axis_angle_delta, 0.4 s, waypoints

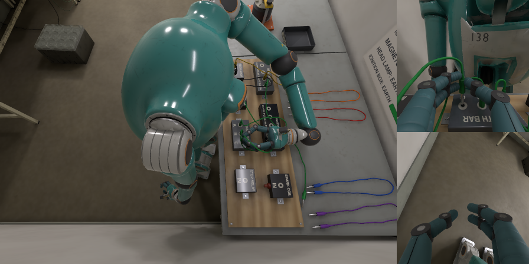R -128 -315 360, -67 7 -74, -38 82 43, 17, tips 0 -18 145, 12 16 146, -12 16 146. L 241 -66 886, -96 -26 -3, -26 96 -7, 5, tips 0 10 145, 12 -10 146, -12 -13 146. Base. Camera 161 -339 1580, -14 34 -93, 96 26 -5

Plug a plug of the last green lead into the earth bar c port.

right position: 0.0 0.0 0.0; gripper: 1.7; thumb: 0.0 0.0 0.0; index: 0.0 0.0 0.1; middle: 0.0 0.0 0.1
left position: 0.1 0.1 -1.2; rotation: 0.37 -0.92 0.11 0.2; gripper: 0.0; thumb: 0.0 -1.3 -0.6; index: 0.0 1.1 -0.5; middle: 0.0 1.2 -0.4
base: 0.0 0.0 0.0
